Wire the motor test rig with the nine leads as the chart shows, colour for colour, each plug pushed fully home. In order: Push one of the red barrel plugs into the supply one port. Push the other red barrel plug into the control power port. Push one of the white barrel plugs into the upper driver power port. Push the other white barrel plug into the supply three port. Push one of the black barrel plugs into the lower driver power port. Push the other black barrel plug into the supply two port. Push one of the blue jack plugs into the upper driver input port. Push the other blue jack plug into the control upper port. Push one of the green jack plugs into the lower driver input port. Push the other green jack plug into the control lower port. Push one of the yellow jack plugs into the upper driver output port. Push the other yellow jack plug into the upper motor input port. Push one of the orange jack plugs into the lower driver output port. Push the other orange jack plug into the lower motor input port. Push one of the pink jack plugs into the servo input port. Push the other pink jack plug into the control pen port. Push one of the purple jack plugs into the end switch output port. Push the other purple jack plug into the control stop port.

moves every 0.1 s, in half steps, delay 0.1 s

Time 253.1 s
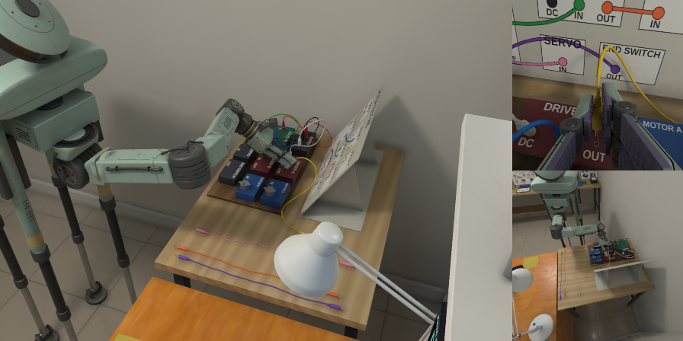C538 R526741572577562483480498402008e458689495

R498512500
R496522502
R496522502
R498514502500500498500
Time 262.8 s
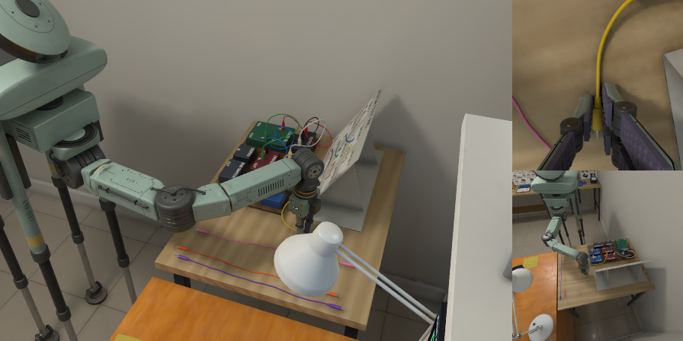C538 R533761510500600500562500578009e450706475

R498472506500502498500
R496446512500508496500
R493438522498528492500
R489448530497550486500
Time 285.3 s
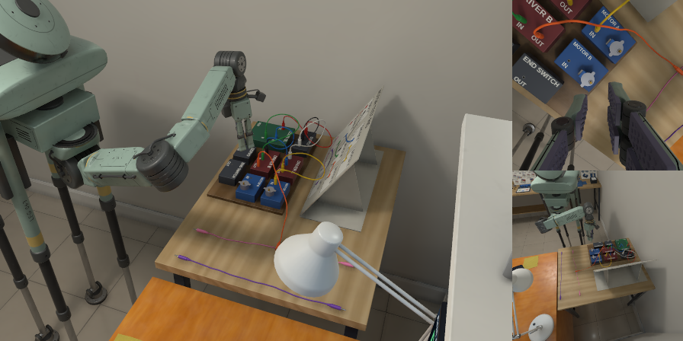C538 R492709549513599493541488409021e443677477

R560528398498456508500e475512463
R558540396498454508500
R554556400500454508500e487530470
R548572402500454508500e485526473
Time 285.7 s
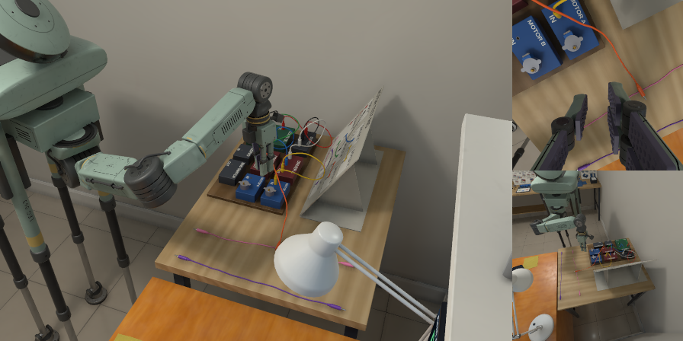C538 R505715525508600496569492428021e439682468

R539578411500454508500
R531590421500454506500
R522598437502460506500
R512592456500472504500
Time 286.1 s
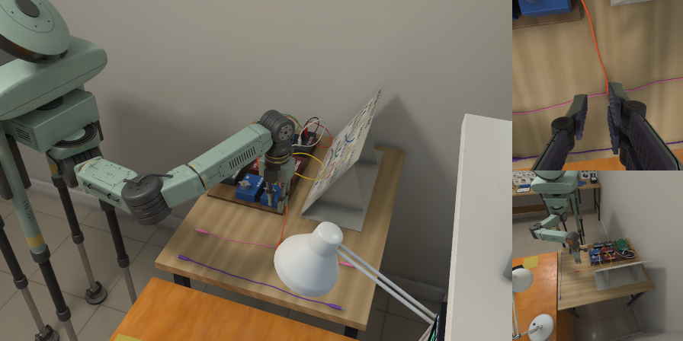C538 R514732506502600499590498456021e436690463

R507576476500482500500
R504566492
R502556500500498500500
R500534502
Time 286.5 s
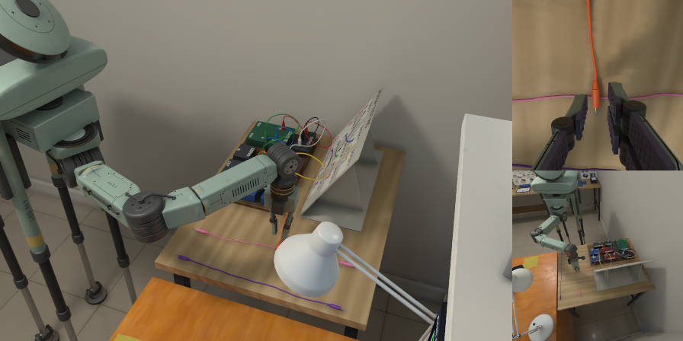C538 R516750499500600500595500470021e436700460

R500510502
hold
hold
hold
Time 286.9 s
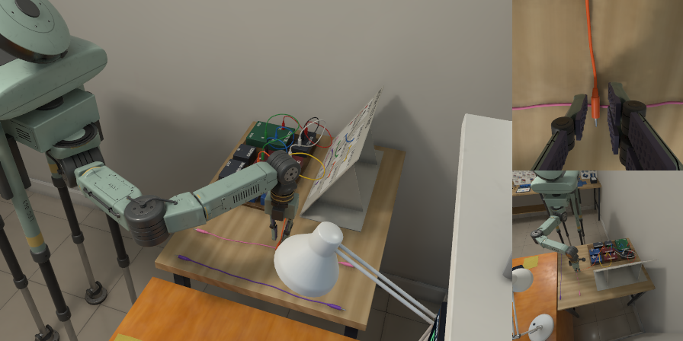C538 R517755499500600500595500470021e436702459

hold
R498512500500498500500
R496526502500494500500
R496530502
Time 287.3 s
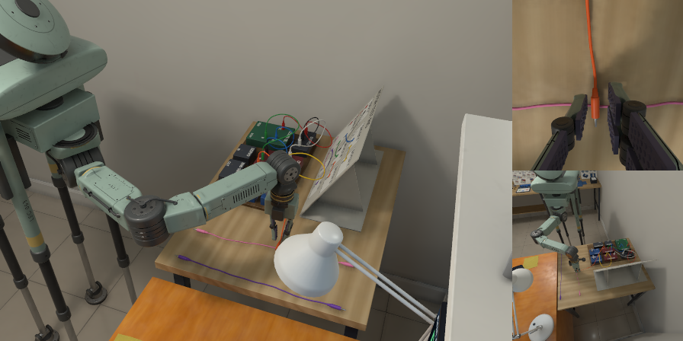C538 R516755499500600500596500471021e436702459

R498526500
R500516500
R500506500
R500506500500500500479
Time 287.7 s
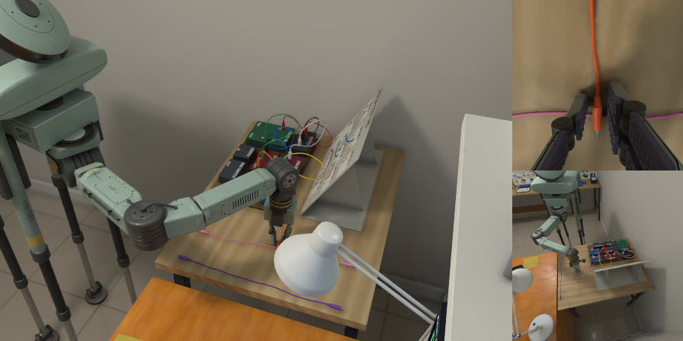C538 R516760499500600500596500472021e435705459

hold
hold
hold
hold
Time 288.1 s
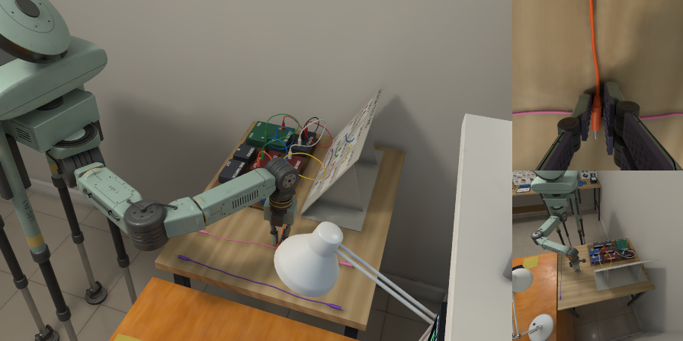C538 R516760499501600500596499473009e435705459

hold
hold
hold
R494478506500502502500
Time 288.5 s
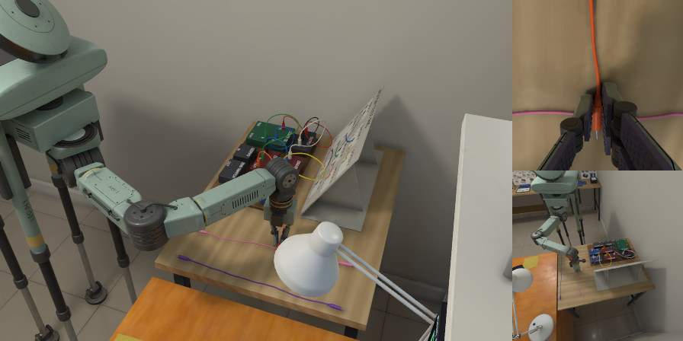C538 R516760499501600500596499473009e435705459

R493448514500506500500
R491418526498516492500
R489402538493528486500
R488392544493538482500
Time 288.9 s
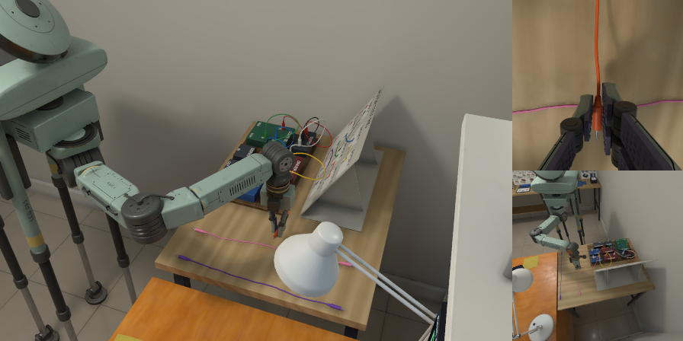C538 R514747503505600498593495464008e435699459

R486390549495544478500
R480388557497548474500e493434516
R476398563497548472500
R467406575499552470500
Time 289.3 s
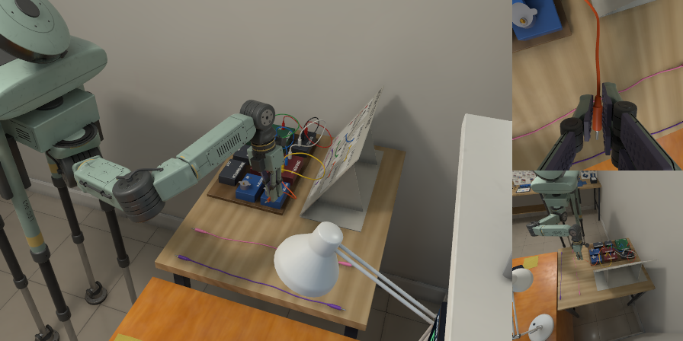C538 R511723515520597490573478436008e433684461

R455420586503554468500
R448444596505552466500e507452536
R446464602507550466500e528476543
R448482602511546466500e532474553
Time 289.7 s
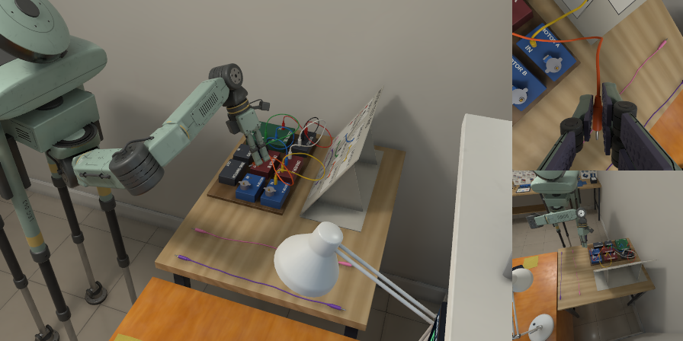C538 R500708535539590480536465413008e432670468

R450498600513544466500e532470563
R452518602517548459500e551490576
R460540598520552453500e557498590
R489568572524550451500e549502584
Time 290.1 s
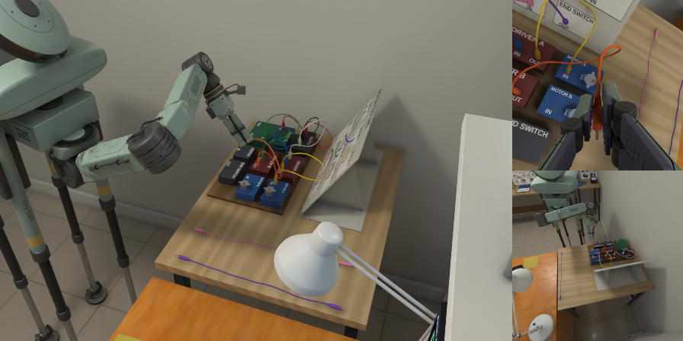C538 R490709557555578472493471405009e441666482

R520586541524544453500e542516566
R536590513523532463500
R542580492515520475500
R538570487510510488500
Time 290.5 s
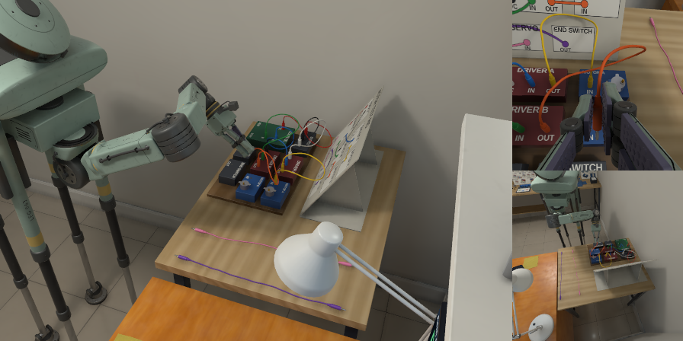C538 R494727565569563464459493409009e451669497

R532564487506504494500
R524558487
R518548489
R510530492
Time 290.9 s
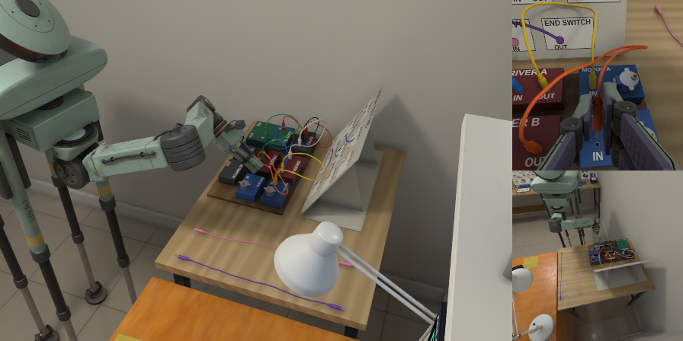C538 R500740562570561464456498410009e454676497

hold
hold
hold
hold
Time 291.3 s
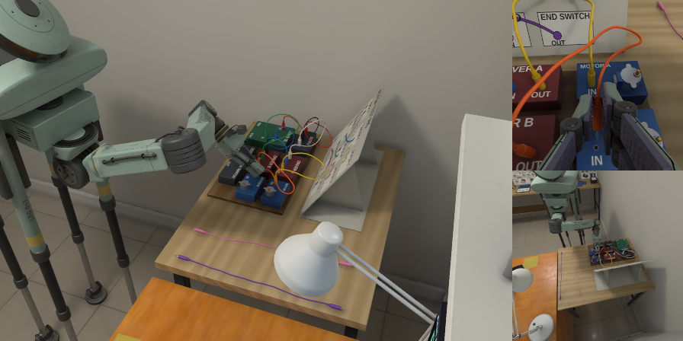C538 R501743561570562464456498410008e455678497

R500500500500502500500
hold
hold
hold
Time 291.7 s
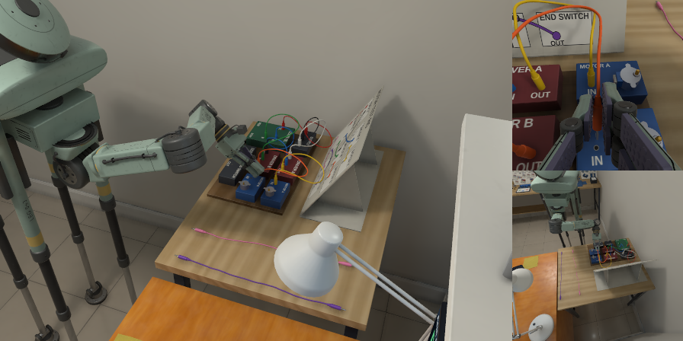C538 R501743561570562464455498411009e455679497

hold
hold
hold
hold
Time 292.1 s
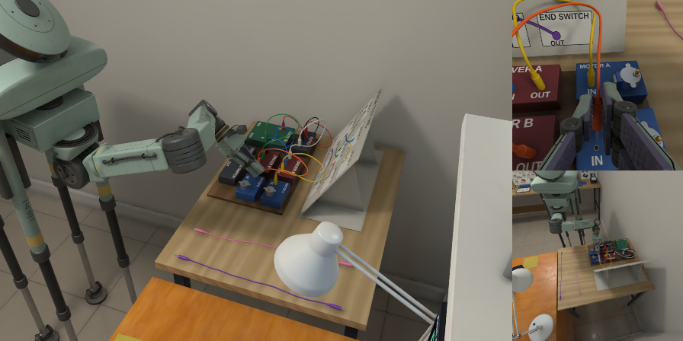C538 R501743561570562464455498411009e455679497

hold
hold
hold
R496506504
R490512508
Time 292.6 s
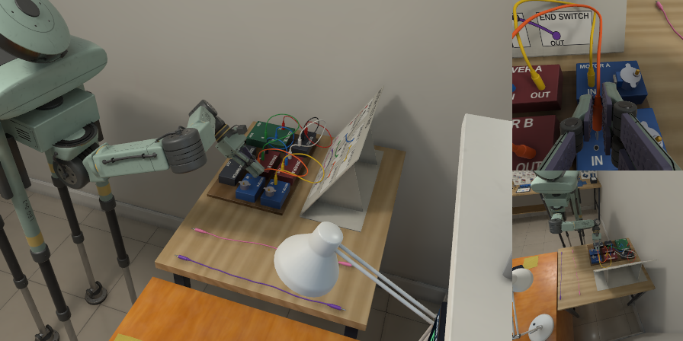C538 R501743561570562464455498411009e455679497

R490512506
R494510502
R498508500
R500506500
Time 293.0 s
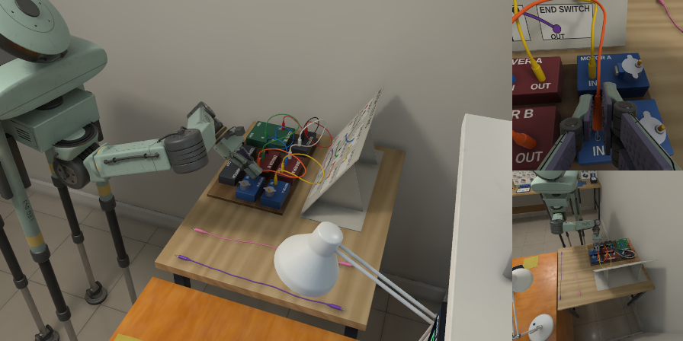C538 R499745562570561464455498411009e456680499

R496502502
R492498504
R490494506
R488494506
